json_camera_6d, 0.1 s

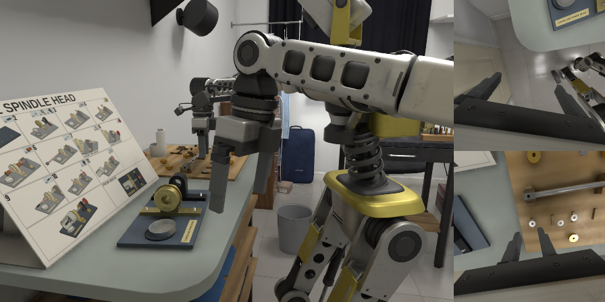R -75 4 1079, 2 96 26, 15 -26 95, 34. L 21 67 514, -13 96 24, 59 -12 80, 110. Base. Camera 1229, -2 -97 -26
{"right": {"position": [-0.075, 0.004, 1.079], "rotation": [-0.989, -0.022, 0.146, 0.146, -0.263, 0.954], "gripper": 0.034}, "left": {"position": [0.021, 0.067, 0.514], "rotation": [-0.800, -0.244, 0.548, 0.586, -0.122, 0.801], "gripper": 0.110}, "base": [0.000, 0.000, 0.000]}

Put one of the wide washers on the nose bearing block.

{"right": {"position": [-0.073, 0.012, 1.089], "rotation": [-0.977, -0.039, 0.207, 0.210, -0.261, 0.942], "gripper": 0.034}, "left": {"position": [0.021, 0.067, 0.514], "rotation": [-0.800, -0.244, 0.548, 0.586, -0.122, 0.801], "gripper": 0.110}, "base": [0.000, 0.000, 0.000]}
